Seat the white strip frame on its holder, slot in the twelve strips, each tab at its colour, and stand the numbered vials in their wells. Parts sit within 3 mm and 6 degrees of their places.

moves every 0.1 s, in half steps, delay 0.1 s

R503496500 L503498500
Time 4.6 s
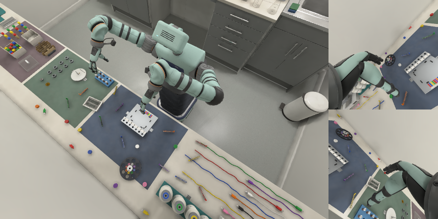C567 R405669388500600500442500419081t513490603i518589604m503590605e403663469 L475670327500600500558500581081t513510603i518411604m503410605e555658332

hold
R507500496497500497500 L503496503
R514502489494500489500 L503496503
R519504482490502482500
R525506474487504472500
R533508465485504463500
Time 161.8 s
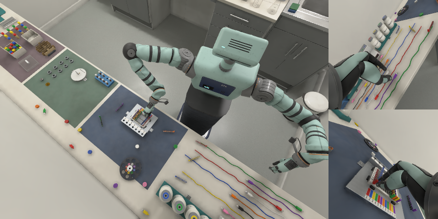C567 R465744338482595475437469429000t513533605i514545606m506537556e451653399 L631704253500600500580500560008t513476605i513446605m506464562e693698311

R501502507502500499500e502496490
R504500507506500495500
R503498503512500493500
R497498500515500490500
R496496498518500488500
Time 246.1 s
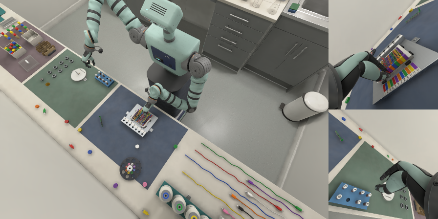C567 R369704418500600500420500440008t512524605i513553605m505536563e408628496 L460745343487598482552522583000t513468605i514455606m506463556e540746357

L498496494520500486500
L498498494517500489500
L500498497509500492500
hold
hold
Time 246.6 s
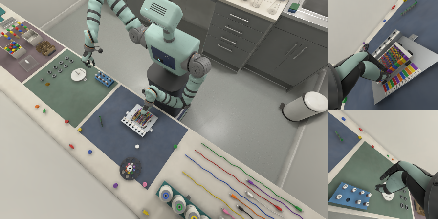C567 R369704418500600500420500440008t512524605i513553605m505536563e408628496 L459745342499600499553501585000t513468605i514455606m506463556e530748364

hold
hold
hold
hold
hold
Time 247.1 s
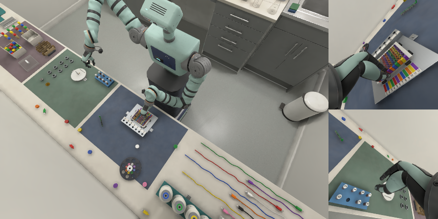C567 R369704418500600500420500440008t512524605i513553605m505536563e408628496 L459745342499600499553502585000t513468605i514455606m506463556e530748364

hold
hold
hold
L502496499t500495498i500504498
Lt500499500i500501500
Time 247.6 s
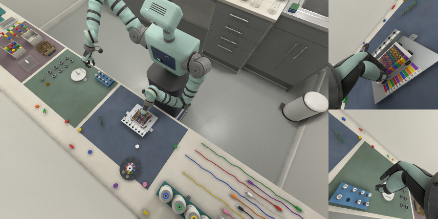C567 R369704418500600500420500440008t512524605i513553605m505536563e408628496 L459745342499600498553502585000t513468605i514455606m506463556e530748364

L503496500t500501500i500499500
Lt500501500i500499500
Lt500502500i500499500
Lt501502500i500496500
Lt500505499i499490499m500500501
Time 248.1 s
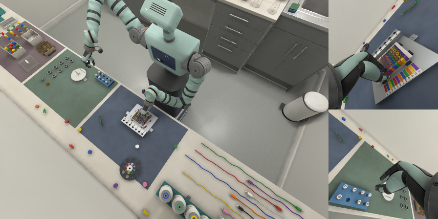C567 R369704418500600500420500440008t512524605i513553605m505536563e408628496 L459744341499600499553502585000t512471605i514456606m506463556e530748365

Lt500507499i498485499m500500504
Lt500504499i499491498m500500505
Li499497500m500500502
R502496499 Lt500499500m500500502
R495496497498498501500
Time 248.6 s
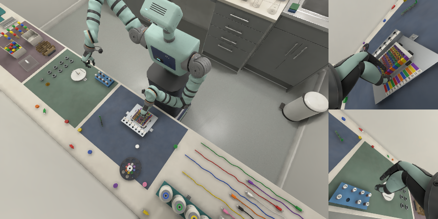C567 R369704418500600500420500440008t512524605i513553605m505536563e408628496 L459744341499600498553502585009t513476604i512444605m506463560e530748365

R482494491496494501500e478528511 Li500502500
R469492484494492499500e463548515 Lm500500502
R457496476492488499500e452564511
R451502466492484499500e441580504
R449510454493478498500e436592491
